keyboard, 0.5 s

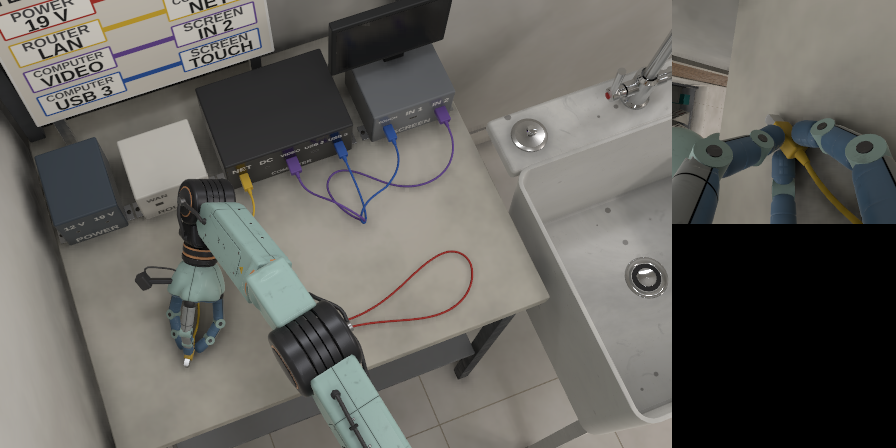R -226 1435 341, -14 60 -79, 11 80 59, 10, tips 0 -8 147, 13 8 147, -13 7 147. Base. Camera 1454, 1 93 36, 100 -1 0

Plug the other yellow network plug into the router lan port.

> r11 x10 thumb 0 5 -2 index -6 -2 -4 middle 8 -3 -4
